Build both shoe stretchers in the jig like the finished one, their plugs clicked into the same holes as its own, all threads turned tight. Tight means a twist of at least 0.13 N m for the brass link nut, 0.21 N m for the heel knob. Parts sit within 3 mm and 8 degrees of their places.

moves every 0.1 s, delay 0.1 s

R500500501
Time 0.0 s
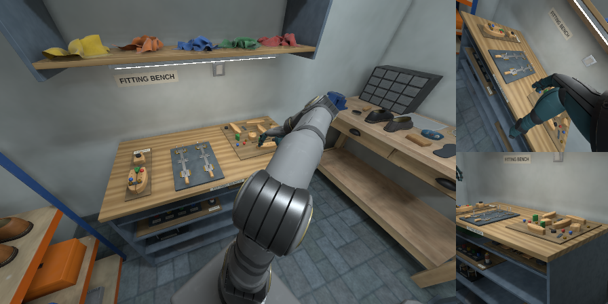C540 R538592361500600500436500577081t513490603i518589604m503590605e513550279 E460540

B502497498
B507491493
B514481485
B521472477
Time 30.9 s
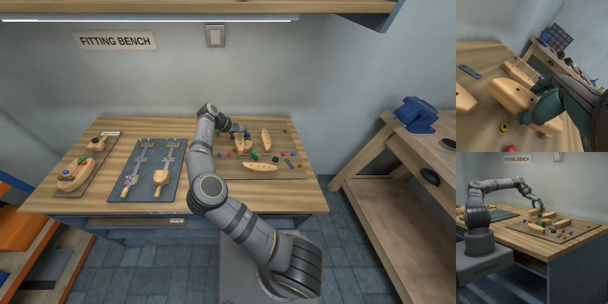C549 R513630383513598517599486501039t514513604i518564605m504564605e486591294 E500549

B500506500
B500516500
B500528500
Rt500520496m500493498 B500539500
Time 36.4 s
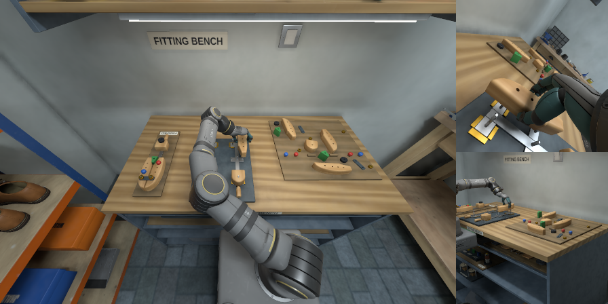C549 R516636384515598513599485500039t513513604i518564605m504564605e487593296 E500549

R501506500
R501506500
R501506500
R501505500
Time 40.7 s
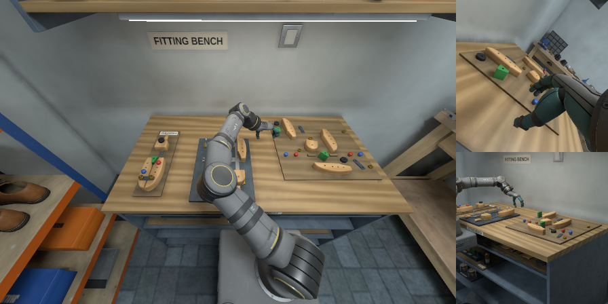C549 R548631387520597515598480502059t513503605i518575606m504576606e493589302 E500549

R580498509501498496500
R580499508501498496500
R580500508501499496500
R580501508502499496500
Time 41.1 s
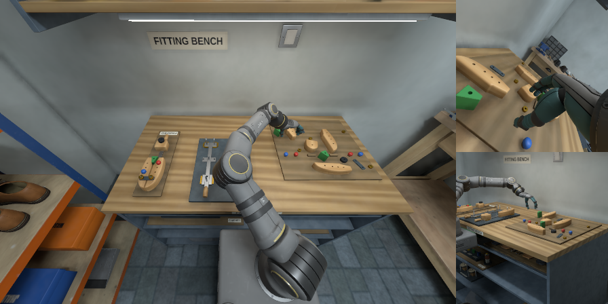C549 R577630390524596516597475504059t513503605i518575606m504576606e503588310 E500549

R580502509502498496500
R579503509502498496500e550511523
R578505509501498496500
R572507508501498496500
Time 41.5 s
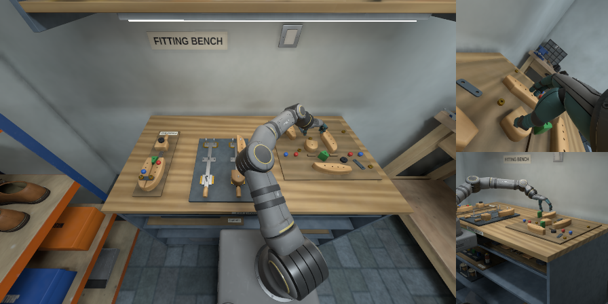C549 R606630393528594517595471505059t513503605i518575606m504576606e520589319 E500549

R563508507502498497500
R545508505502499498500
R529509503
R513506502
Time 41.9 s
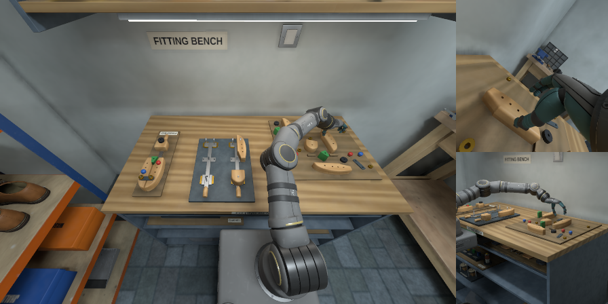C549 R630633396532593519594467506059t513503605i518575606m504576606e538595324 E500549

R505503501
hold
hold
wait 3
R499500500
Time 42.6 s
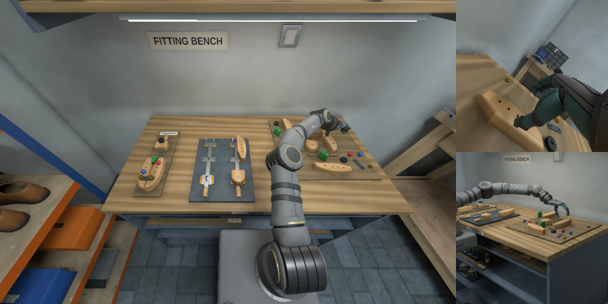C549 R633634396532593519594466506059t513503605i518575606m504576606e542596324 E500549

hold
hold
R500499500
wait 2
R500505500500500499500
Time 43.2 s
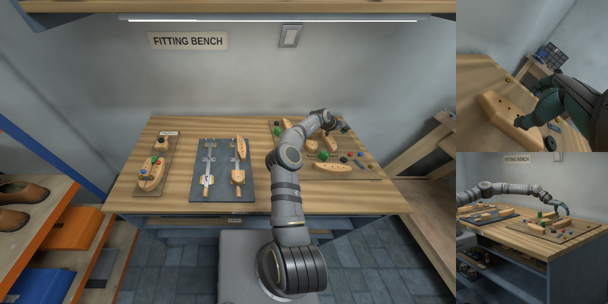C549 R633634396532593520594466506059t513503605i518575606m504576606e541596324 E500549

R499511500
R499520500
R499525499
R500525500
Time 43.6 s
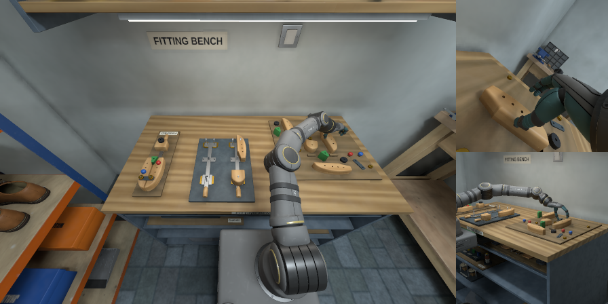C549 R633639396533592519594466506059t513503605i518575606m504576606e541598324 E500549

R500520500
R500514500
R500509500
R500505500
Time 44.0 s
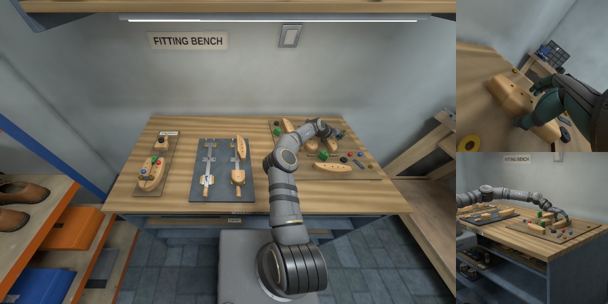C549 R632646396533592519594466506059t513503605i518575606m504576606e540602325 E500549

hold
hold
Rt500502500i500498500m500497500
Rt500504500i500496500m500495500
hold
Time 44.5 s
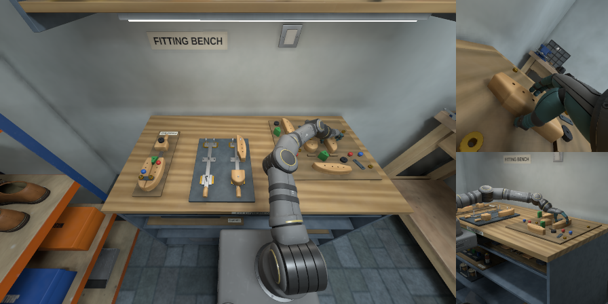C549 R632647396533593520594466506057t513504605i518574606m504574606e540603325 E500549

Rt500504500i500496500m500495500
Rt500504500i500496500m500495500
Rt500504500i500495500m500495500
Rt500504500i500495500m500494500
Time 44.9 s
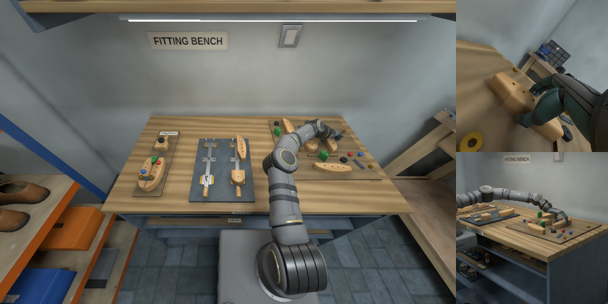C549 R633647396533592520594466506047t513509605i518569606m504568606e540603325 E500549

Rt500499500i500498500m500494500
Rm500499500
Rt500508499i500495499m500498499
Rt501517498i500491498m500496498
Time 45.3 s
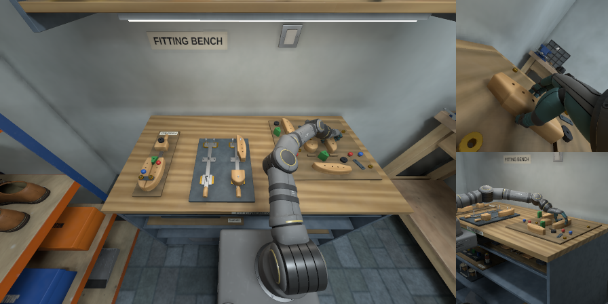C549 R633647396533592520594466506045t513508605i518567606m504565606e540603325 E500549

Rt501521497i500488498m500494498
hold
R500497500t501520496i499487498m500492498
R500495500
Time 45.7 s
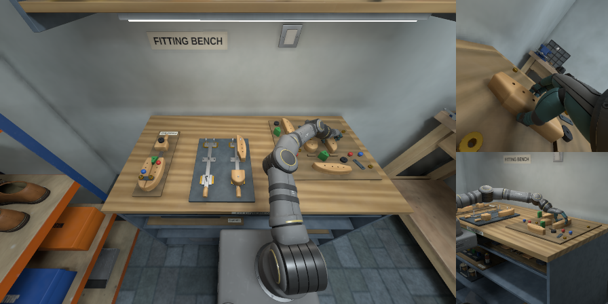C549 R633647396533592519594466506041t513511605i518565605m504564605e540603325 E500549

R500489500
R499484500500499500500
R492477499498495501500
R481473498495489502500
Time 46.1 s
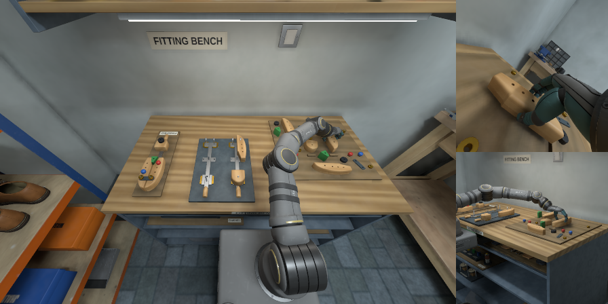C549 R632643396532593520594466507040t513512604i517565605m503563605e540601325 E500549

R464471496491480505500
R449473496487471507500
R438478495486466510500
R434482495486463511500
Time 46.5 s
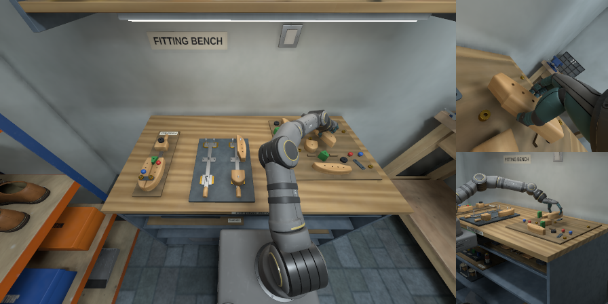C549 R618634395522596516590474536040t513512604i517565605m503563605e534585320 E500549

R431486495488462512500
R430487495489462512500
R429489495491462513500e514467467
R429490495492461513500
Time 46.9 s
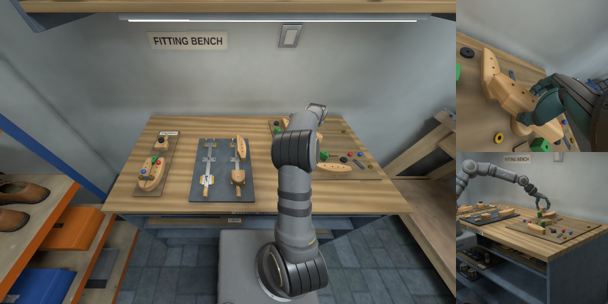C549 R592629393502600506565494576040t513512604i517565605m503563605e535565306 E500549

R428492495494461514500
R428493495495461514500
R426494494496461515500
R426495494498461515500
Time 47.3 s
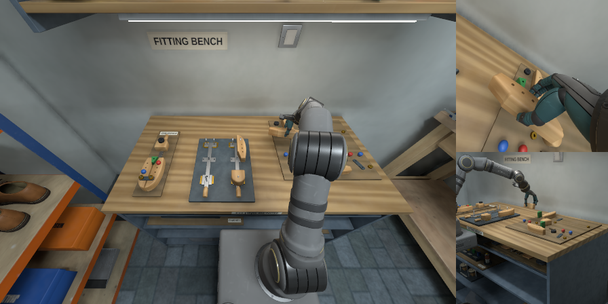C549 R565627391486599495522508597040t513512604i517565605m503563605e540558297 E500549

R426496495500461515500
R426498495501461514500
R426499495502461514500
R426499494504461513500
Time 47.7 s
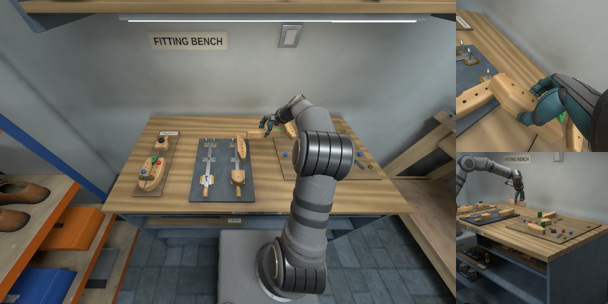C549 R537625388474596485471507596040t513512604i517565605m503563605e542558297 E500549

R426500494506461513500e496515519
R427501494508462512500
R427502495509462511500
R428503494510462510500
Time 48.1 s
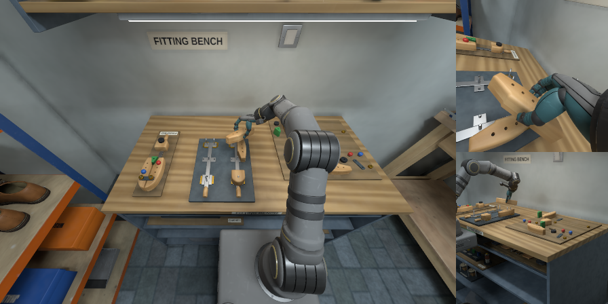C549 R510625386470593479429493570040t513512604i517565605m503563605e541562303 E500549

R430504494512462509500
R432505494513463508500
R439506494514467506500
R448508494513472505500
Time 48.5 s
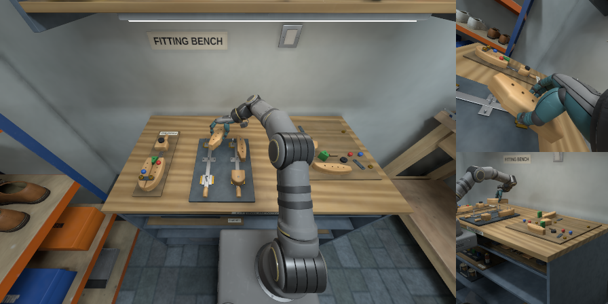C549 R484627384471593479407477527040t513512604i517565605m503563605e537573313 E500549

R464508496510480503500
R477508498506487502500
R490505499503494501500
hold
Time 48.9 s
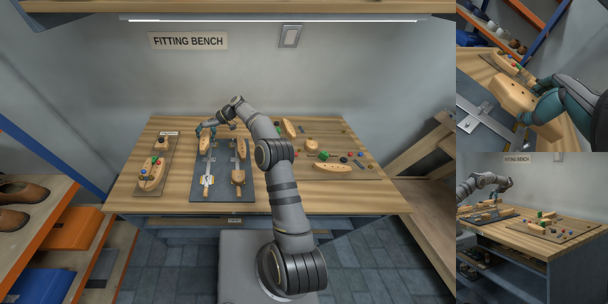C549 R471630383473595483404472501040t513512604i517565605m503563605e530583319 E500549

hold
R501499500500500500500
hold
hold
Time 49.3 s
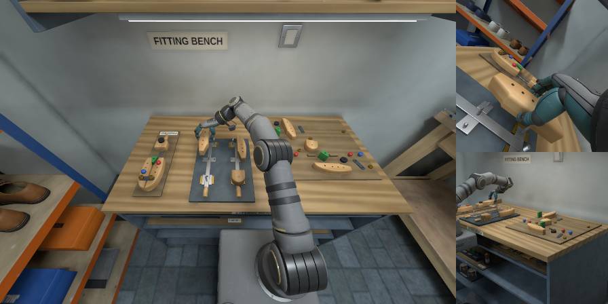C549 R471631383472595483404472500040t513512604i517565605m503563605e529584319 E500549

R500500501499500499500
R500501502498500499500
R500503502498500498500
R501504502
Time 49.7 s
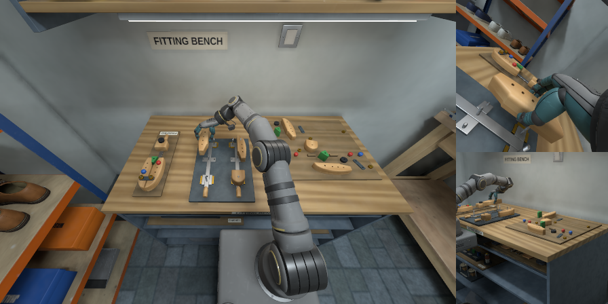C549 R471631383473595481404473500040t513512604i517565605m503563605e529585320 E500549

R501503501499500499500
R501502501
R500501500
R500500499
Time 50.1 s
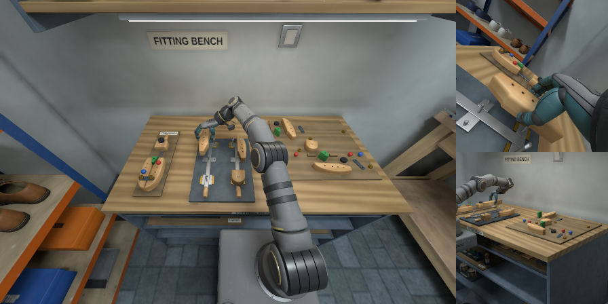C549 R471633384475595480403474501040t513512604i517565605m503563605e528588320 E500549

R501500499t500520497m500494499
R502500500
R502500501
R501500501
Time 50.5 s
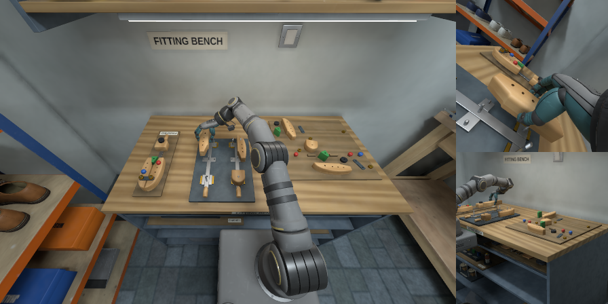C549 R471633383475595480403474501040t512512605i517565605m503564605e528588320 E500549

R499500500
hold
R500500499
R501500500
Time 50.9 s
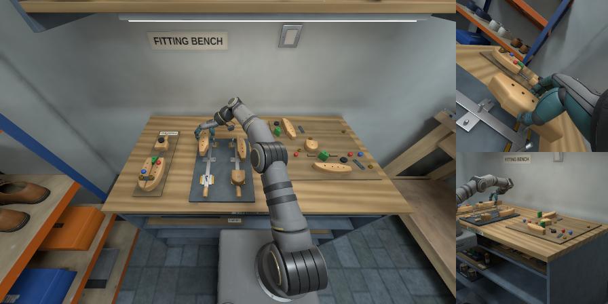C549 R470633384475595480403474501040t512512605i517564605m503564605e528588321 E500549

hold
hold
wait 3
R502499499
hold
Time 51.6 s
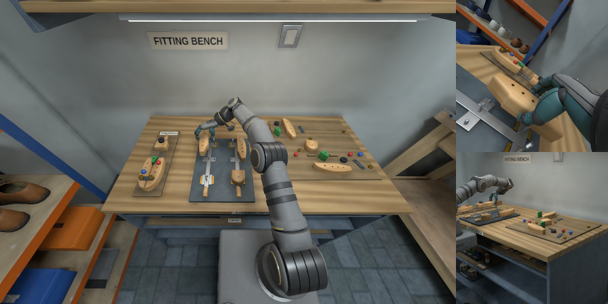C549 R470634384475595480403474501040t512512605i517564605m503564605e528588321 E500549

hold
R501499500t502520496
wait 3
R500501500500502500500
R500504499500503499500
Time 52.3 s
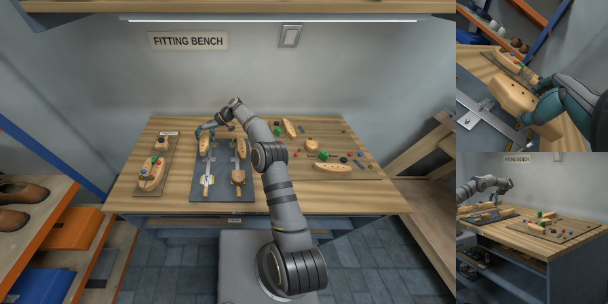C549 R471634383475595480403474501040t512512605i517565605m503564605e528588321 E500549

R500505499
R500506499
R500505500
R501506500
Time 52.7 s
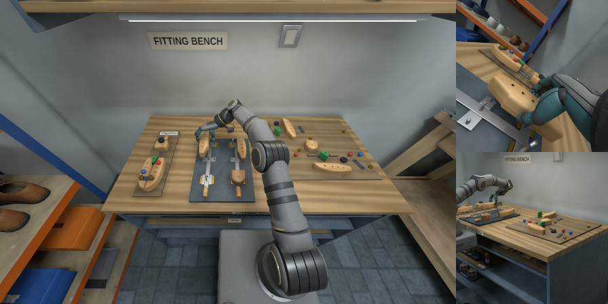C549 R470636383475595481403475503040t512512605i517565605m503564605e528587320 E500549

R501505500
R501506501t503520496
R501505501
R501506500
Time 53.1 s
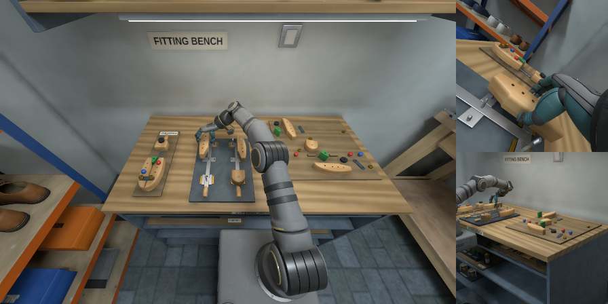C549 R470638384475595481403475503040t512512605i517565605m503564605e528588320 E500549

R501505500
R501506500
R501505500
R501506500
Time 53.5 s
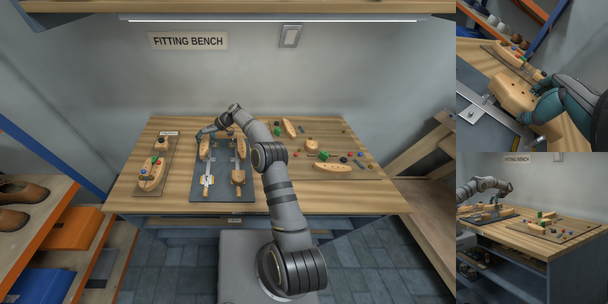C549 R470641384475595481403475503040t513512605i517565605m503564605e528589321 E500549

R501505500
R501506500
R501505500
R501505500
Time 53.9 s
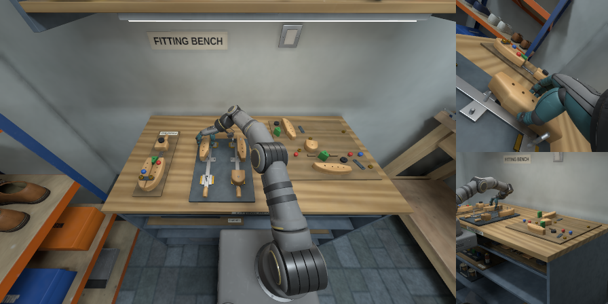C549 R470643384475595481403475503040t513512605i517565605m503564605e528589321 E500549

R501504500
R501499500
hold
hold
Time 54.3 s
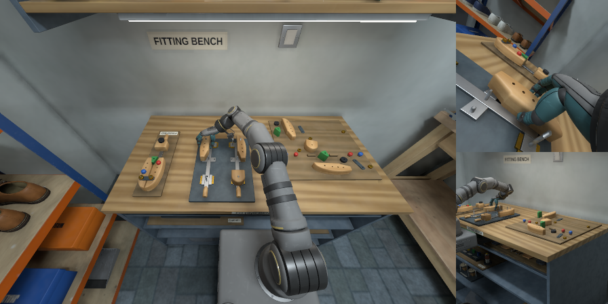C549 R471644384475595481403475503039t513512604i517565605m503564605e528590321 E500549

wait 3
R500497500
R500494499
R500492499
R501492500
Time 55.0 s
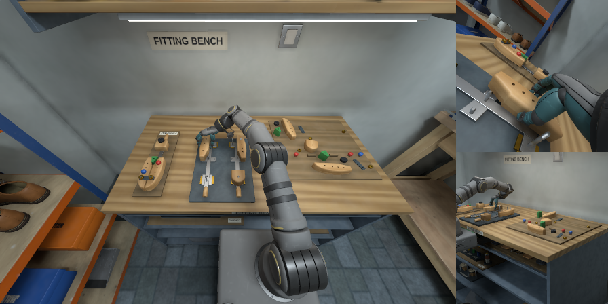C549 R470643383475595481403475503039t513512604i517565605m503564605e528589321 E500549

R501495500
R501497500t500519496i500487498m501493498
hold
hold
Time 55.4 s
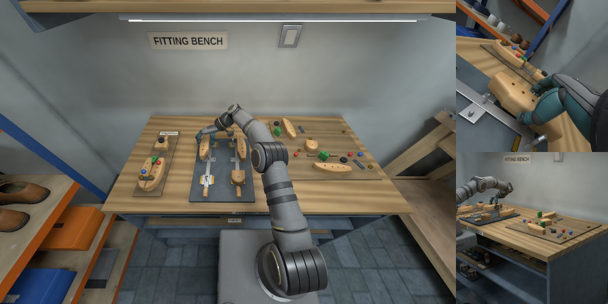C549 R470641383475595481403475503039t513512604i518565605m503564605e529589321 E500549

hold
R501501500501500501500
R501502499502499500500
R502502499502498500500
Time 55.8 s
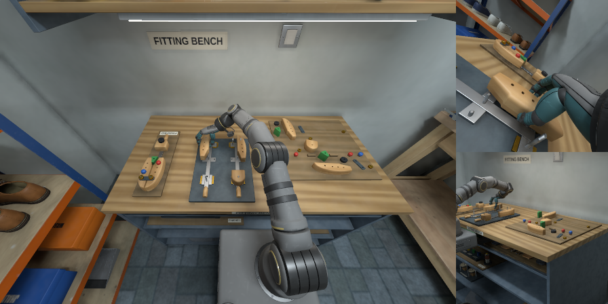C549 R471641384474595481403475503039t512512604i518564605m504564605e529589321 E500549

R502502499501497500500
R500501500501501500500
R499501500500504500500
R500499500500502500500t503520497
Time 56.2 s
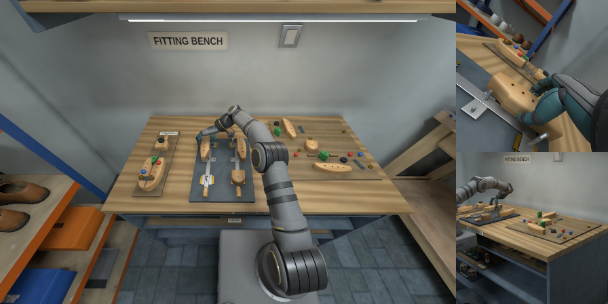C549 R471643383475595483403475502039t512512604i518564605m504564605e529589321 E500549

R502500500500497500500
R501500500500498500500
R500501500500503500500
R500500499500503500500
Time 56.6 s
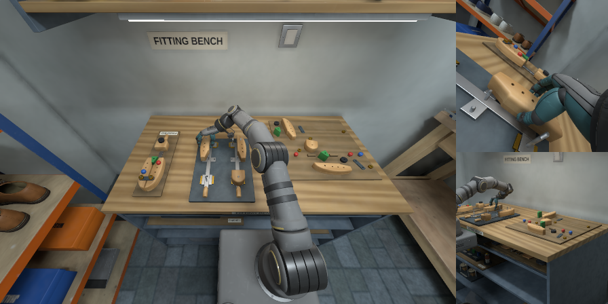C549 R471643383475595483403475501039t513512605i518564605m504563605e529589321 E500549

R501500500500500500500
R501501500
R501503500
R501503500
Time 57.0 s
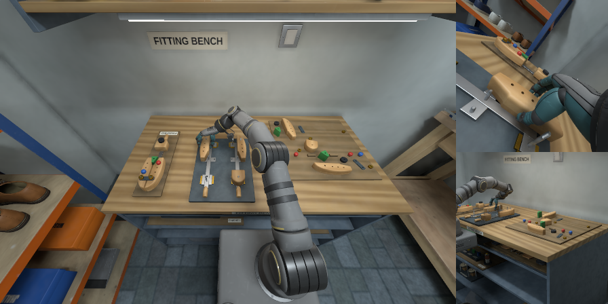C549 R471644383475595483403475502039t513512605i518564605m504563605e529588321 E500549

R501503500
hold
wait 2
Rt501510498i500494499m500497499
Rt499500500i500499500m500499500
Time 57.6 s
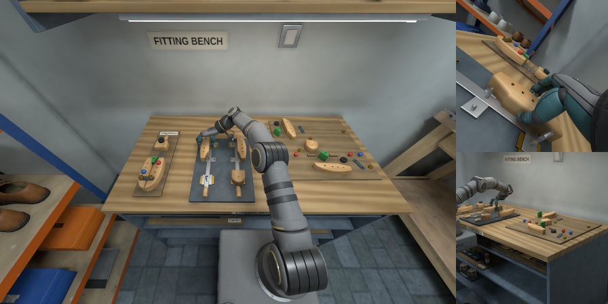C549 R471645384475595483403475502039t513512605i518564605m504563605e529589321 E500549

Rt500499500i500501500m500501500
Rt500499500i500502500m500502500
Rt500499500i500502500m500503500
Rt500498500i500503500m500503500
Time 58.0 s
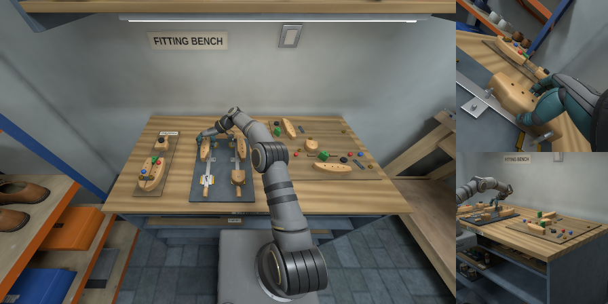C549 R471645384475595483403475502043t513510605i518566605m504565605e529589321 E500549

Rt500493500i500508500m500508500
Ri500508500m500509500
hold
Rt500499500
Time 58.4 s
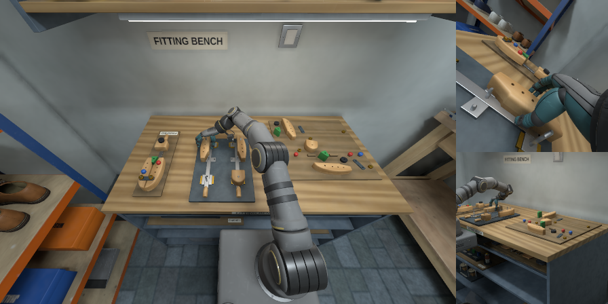C549 R471645384475595483403475502056t513504605i518573606m504572605e529589321 E500549

hold
hold
R501498500
R501495500
R501490500
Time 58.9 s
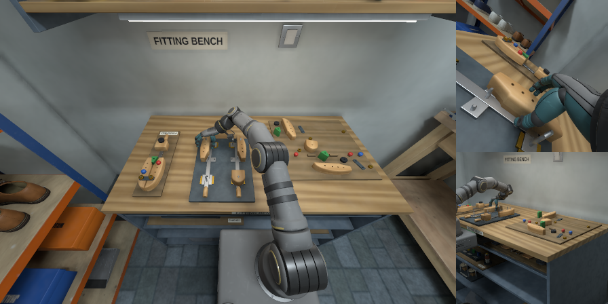C549 R471644384475595483403475502059t513503605i518575605m504576605e529589321 E500549

R501485499
R503481500500501500500
R506478502499504500500
R516480505497511499500
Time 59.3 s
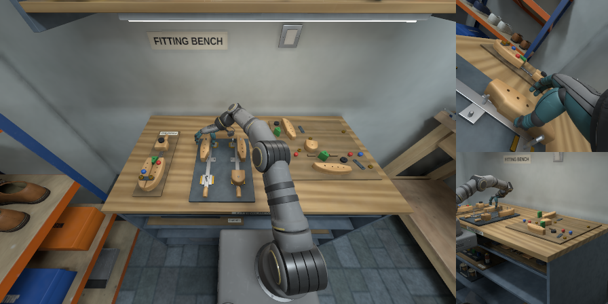C549 R471639384475595483403475503059t513503605i518575605m504576605e529587320 E500549

R528485509495521498500
R541490513493530498500
R548493515492535497500
R552495516492538497500
